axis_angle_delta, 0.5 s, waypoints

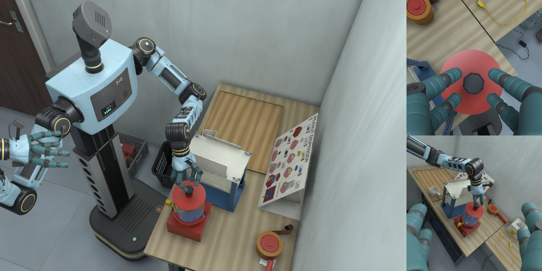R 247 -333 622, 52 75 -41, 85 -41 33, 112, tips 19 -66 131, 19 66 131, -19 66 131, -19 -66 131. L 517 -68 320, 36 -22 -90, -38 -92 7, 31, tips 19 24 131, 19 -23 131, -19 -25 131, -19 25 131. Base. Camera 938 -624 1480, -34 52 -78, 83 56 2

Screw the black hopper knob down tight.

right position: 0.0 0.0 0.0; thumb: 0.0 0.0 0.0; ring: 0.0 0.0 0.0
left position: 0.1 -0.2 -0.3; rotation: 0.08 0.61 0.79 24.6; gripper: 3.0; thumb: 0.0 -0.1 0.0; index: 0.0 -0.1 0.0; middle: 0.0 0.1 0.0; ring: 0.0 -0.2 0.0
base: 0.0 0.0 0.0
